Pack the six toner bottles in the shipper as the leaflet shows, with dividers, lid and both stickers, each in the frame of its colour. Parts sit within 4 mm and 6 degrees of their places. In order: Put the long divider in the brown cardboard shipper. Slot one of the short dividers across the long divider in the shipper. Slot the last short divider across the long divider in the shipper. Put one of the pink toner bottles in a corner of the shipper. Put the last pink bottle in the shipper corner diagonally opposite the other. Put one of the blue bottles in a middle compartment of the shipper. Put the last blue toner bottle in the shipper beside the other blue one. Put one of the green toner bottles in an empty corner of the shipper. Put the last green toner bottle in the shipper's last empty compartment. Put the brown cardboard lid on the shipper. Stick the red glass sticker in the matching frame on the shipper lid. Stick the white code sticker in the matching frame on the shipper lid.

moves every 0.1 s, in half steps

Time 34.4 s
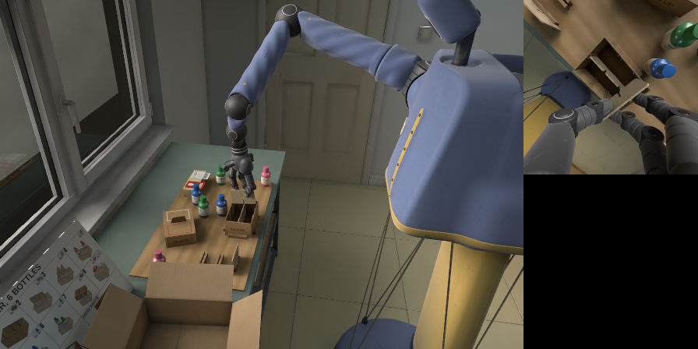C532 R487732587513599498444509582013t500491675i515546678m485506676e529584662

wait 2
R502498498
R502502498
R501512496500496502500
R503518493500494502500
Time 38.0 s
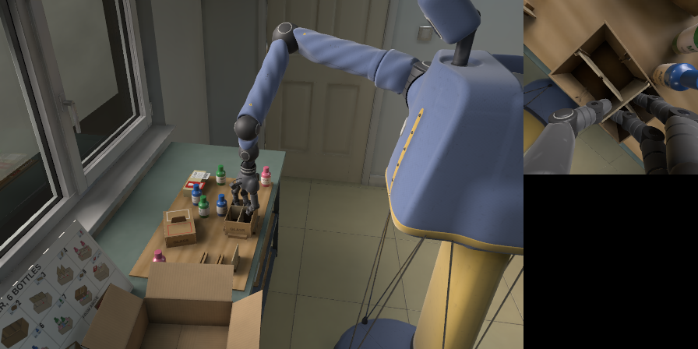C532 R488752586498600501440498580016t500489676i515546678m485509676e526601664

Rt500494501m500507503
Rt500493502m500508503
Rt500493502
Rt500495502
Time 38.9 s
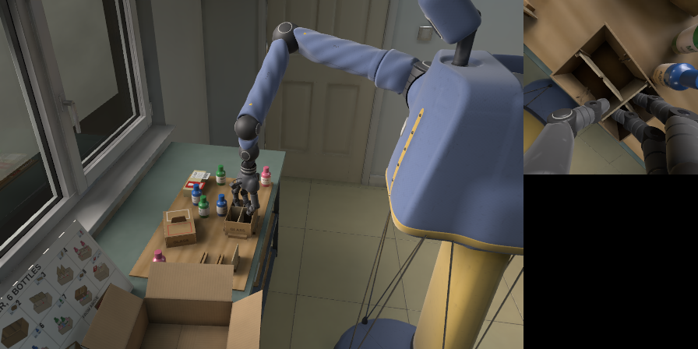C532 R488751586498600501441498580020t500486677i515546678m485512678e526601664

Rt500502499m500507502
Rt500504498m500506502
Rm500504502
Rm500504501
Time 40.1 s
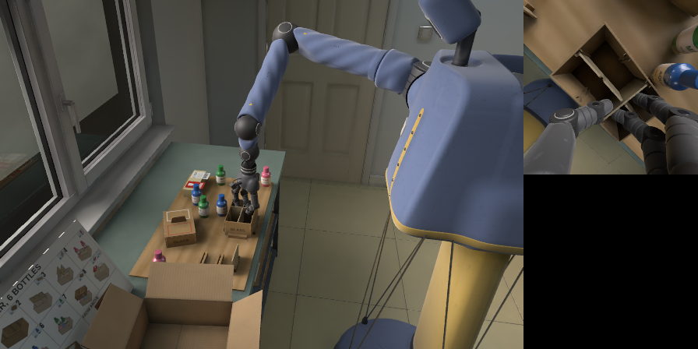C532 R488751586498600501440498580015t500492675i515546678m485511677e526601664

R500492500m500502501
hold
R502496498
hold
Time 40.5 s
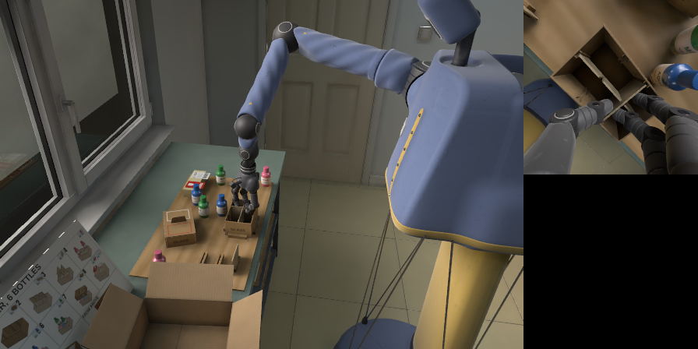C532 R488751586498600501440498580015t500492675i515546678m485513678e526600664

hold
hold
hold
R504498499
hold
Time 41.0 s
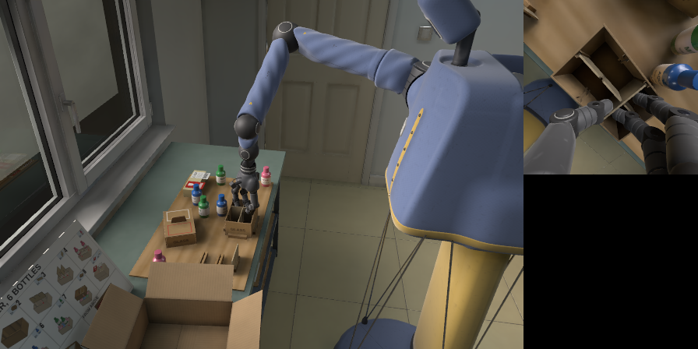C532 R488751586498600501440498580015t500492675i515546678m485513678e527600664

hold
hold
Rt500493502m500503500
Rm500502500
Rt500493502
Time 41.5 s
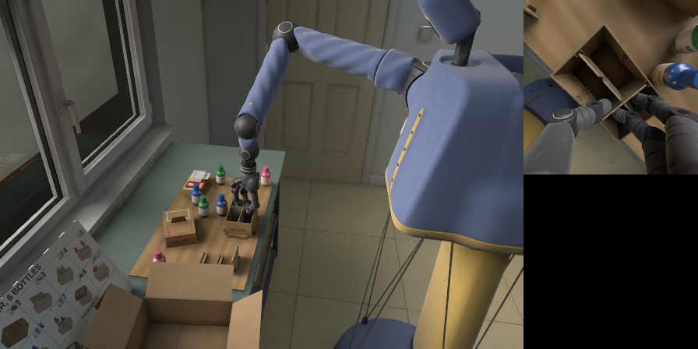C532 R488751586498600501440498580019t500489676i515546678m485514678e527600664

hold
Rt500498500
hold
hold
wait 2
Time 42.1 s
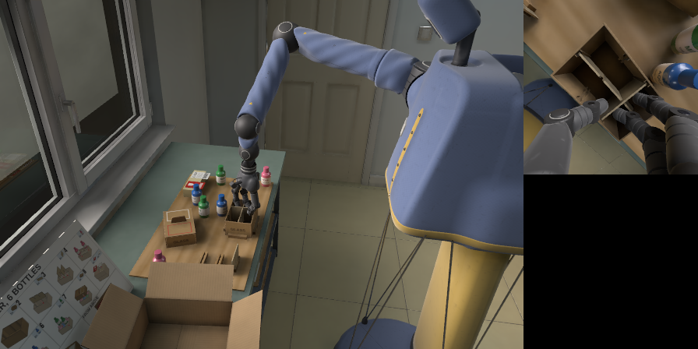C532 R488751586498600501440498580024t500484676i515546678m485515678e527600664

R502472498
R501444496
R501422494500502500500
R501414485500508500500e515446505
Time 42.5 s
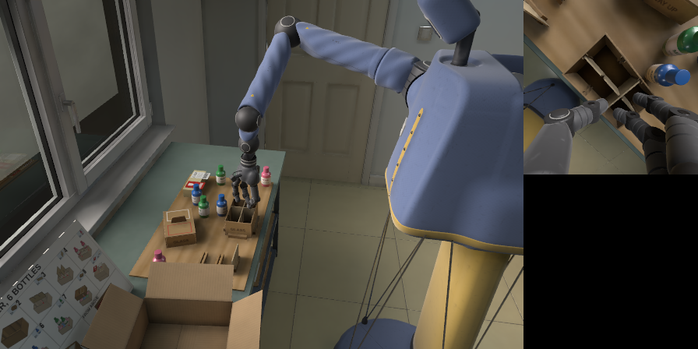C532 R488741585498600501441498580024t500484676i515546678m485515678e529594666

R495424460500530500500
R489448431500552498500
R488474415500564498500
R486492409500568500500
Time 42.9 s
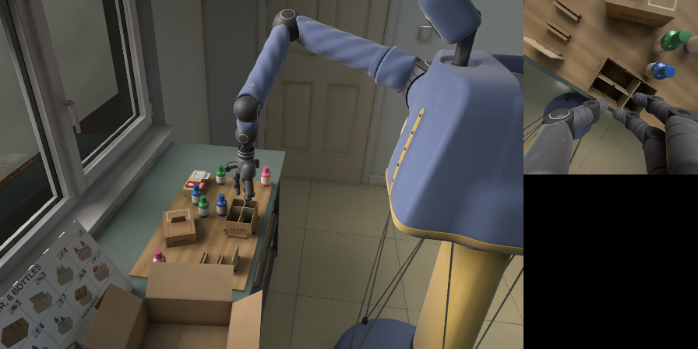C532 R486729573499600501471499596024t500484676i515546678m485515678e525589658

R486498409498570500500e455526436
R489498410498570500500e461522441
R489498410498570500500
R488498408498570500500
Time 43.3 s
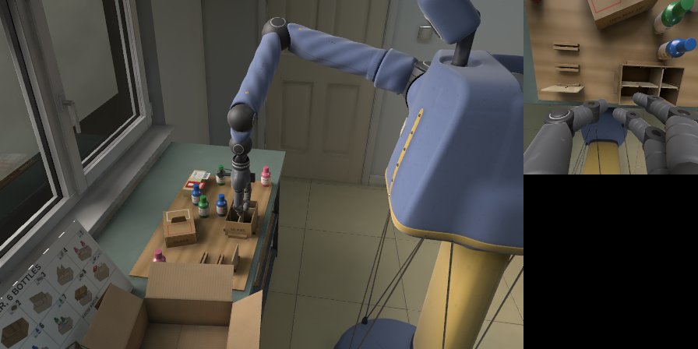C532 R483729553500600501523499597024t500484676i515546678m485515678e515594643

R486498409498570500500
R486498409498570500500
R486506409498566500500
R486516407498560500500e470538427
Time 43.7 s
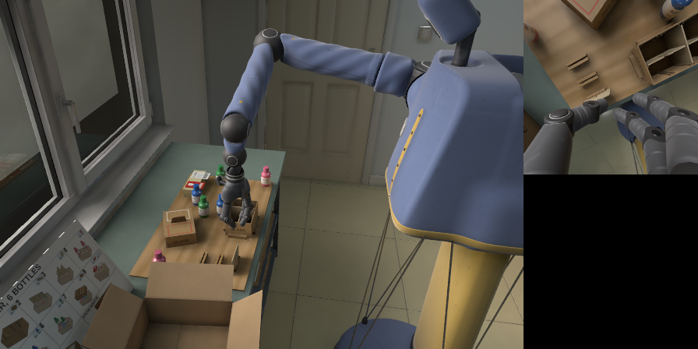C532 R480729536500600500564499576024t500484676i515546678m485515678e508601629

R491534420500542500500
R492546436500522502500
R495546456498508502500
R496534472
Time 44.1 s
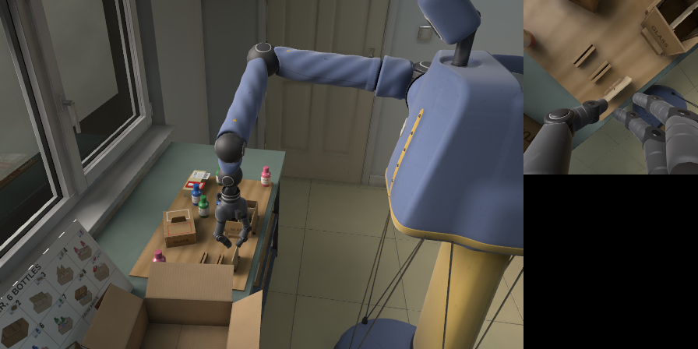C532 R477739520501600500583499556024t500484676i515546678m485515678e503610615

R501518487
R503504493
hold
hold
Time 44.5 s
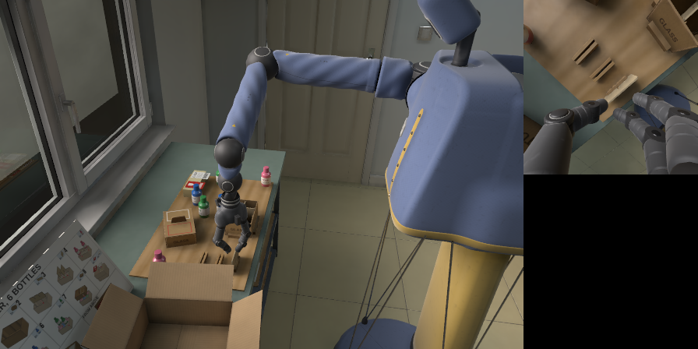C532 R477741518500600500583500556024t500484676i515546678m485515678e503612614

hold
R502518500
R502536500
R504542499
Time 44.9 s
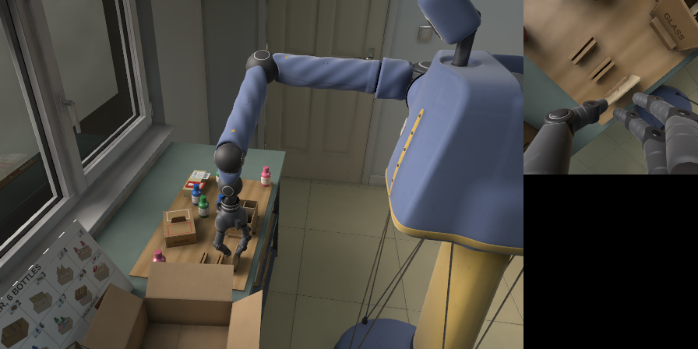C532 R477747518500600500582500557024t500484676i515546678m485515678e502615613

R504536499
R502530500
R502526498
R502516498
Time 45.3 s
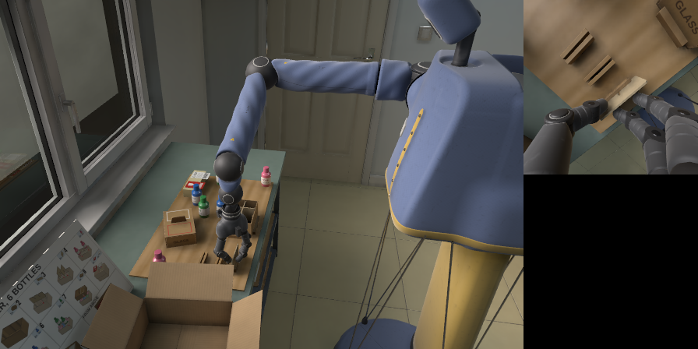C532 R478754518500600500582500557024t500484676i515546678m485515678e502620613

hold
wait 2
Rt500507498m500493497
hold
Rt500507499m500493498
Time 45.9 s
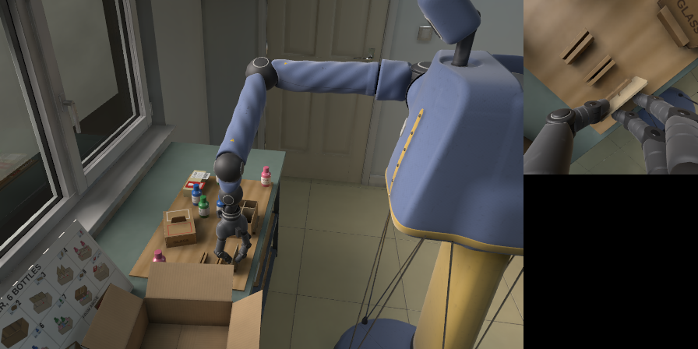C532 R478754518500600500582500557020t500487676i515546678m485512677e502621613

Rt500504499m500496499
Rm500496499
Rt500503499m500494498
Rt500504499m500494498
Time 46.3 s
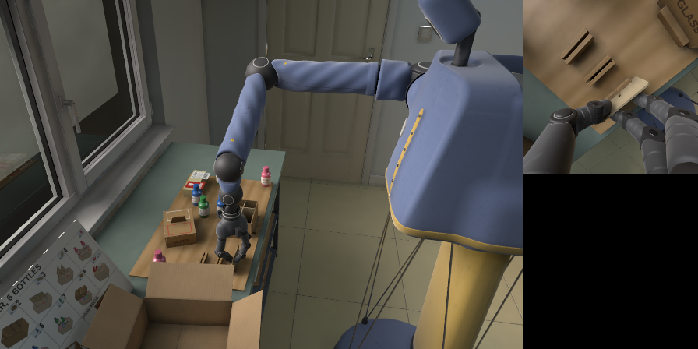C532 R478754518500600500582500557014t500491675i515546678m485508676e502621613

Rm500493497
hold
Rt500504499
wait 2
R502470498
R502440498
